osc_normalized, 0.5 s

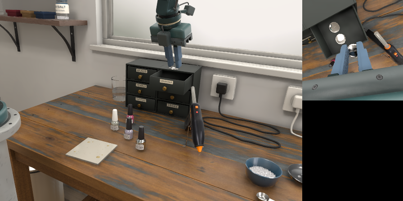R 487 -205 220, 36 -4 -93, -12 -99 0, 17. Camera -197 -491 368, 83 44 -35, 48 -88 4

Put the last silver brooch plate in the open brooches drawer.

[0.247, 0.008, -0.063, 0.003, -0.006, 0.128, 1.00]
